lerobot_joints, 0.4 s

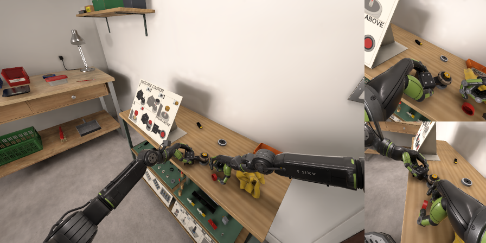R joints 88 55 -116 103 -95 18 -142, 485 -152 31, -15 45 -88, 95 32 1, 27, tips 16 18 106, 16 75 107, 6 44 74, -10 40 66, -22 39 59. L joints 41 13 -43 70 66 -37 32, 592 -56 32, -8 -82 -56, -99 11 -1, 45, tips 16 -17 124, 25 -77 125, 7 -77 125, -10 -43 56, -22 -41 51. Torso joints 385. Base. Camera 109 -4 573, 83 -2 -56, -3 -100 0
{"right_j1.pos": 88.1, "right_j2.pos": 55.5, "right_j3.pos": -115.9, "right_j4.pos": 102.8, "right_j5.pos": -95.0, "right_j6.pos": 18.0, "right_j7.pos": -141.9, "right_grip.pos": 28, "right_thumb_x.pos": 16.4, "right_thumb_y.pos": 17.9, "right_thumb_z.pos": 106.2, "right_index_x.pos": 16.2, "right_index_y.pos": 75.4, "right_index_z.pos": 107.5, "right_middle_x.pos": 6.1, "right_middle_y.pos": 43.7, "right_middle_z.pos": 73.9, "right_ring_x.pos": -10.2, "right_ring_y.pos": 39.9, "right_ring_z.pos": 66.3, "right_little_x.pos": -21.7, "right_little_y.pos": 39.3, "right_little_z.pos": 59.3, "left_j1.pos": 41.0, "left_j2.pos": 13.1, "left_j3.pos": -43.2, "left_j4.pos": 70.3, "left_j5.pos": 66.0, "left_j6.pos": -37.1, "left_j7.pos": 32.5, "left_grip.pos": 47, "left_thumb_x.pos": 16.2, "left_thumb_y.pos": -16.9, "left_thumb_z.pos": 124.2, "left_index_x.pos": 24.7, "left_index_y.pos": -77.1, "left_index_z.pos": 125.5, "left_middle_x.pos": 6.8, "left_middle_y.pos": -76.9, "left_middle_z.pos": 125.4, "left_ring_x.pos": -9.9, "left_ring_y.pos": -42.7, "left_ring_z.pos": 55.6, "left_little_x.pos": -21.8, "left_little_y.pos": -41.3, "left_little_z.pos": 50.7, "t1.pos": 385.3, "forward.pos": 0.0, "left.pos": 0.0, "turn_left.pos": 0.0}

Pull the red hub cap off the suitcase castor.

{"right_j1.pos": 85.4, "right_j2.pos": 54.9, "right_j3.pos": -116.4, "right_j4.pos": 101.4, "right_j5.pos": -96.8, "right_j6.pos": 15.7, "right_j7.pos": -141.7, "right_grip.pos": 28, "right_thumb_x.pos": 16.2, "right_thumb_y.pos": 18.1, "right_thumb_z.pos": 106.6, "right_index_x.pos": 16.2, "right_index_y.pos": 75.8, "right_index_z.pos": 107.6, "right_middle_x.pos": 6.1, "right_middle_y.pos": 43.7, "right_middle_z.pos": 74.0, "right_ring_x.pos": -10.2, "right_ring_y.pos": 39.9, "right_ring_z.pos": 66.3, "right_little_x.pos": -21.1, "right_little_y.pos": 39.3, "right_little_z.pos": 59.0, "left_j1.pos": 40.7, "left_j2.pos": 12.9, "left_j3.pos": -43.5, "left_j4.pos": 69.2, "left_j5.pos": 66.6, "left_j6.pos": -36.8, "left_j7.pos": 31.0, "left_grip.pos": 31, "left_thumb_x.pos": 15.7, "left_thumb_y.pos": -68.0, "left_thumb_z.pos": 102.2, "left_index_x.pos": 21.6, "left_index_y.pos": -50.3, "left_index_z.pos": 118.5, "left_middle_x.pos": 5.4, "left_middle_y.pos": -51.9, "left_middle_z.pos": 116.4, "left_ring_x.pos": -10.1, "left_ring_y.pos": -42.6, "left_ring_z.pos": 55.6, "left_little_x.pos": -21.4, "left_little_y.pos": -41.3, "left_little_z.pos": 50.8, "t1.pos": 385.0, "forward.pos": 0.2, "left.pos": 0.1, "turn_left.pos": 0.0}
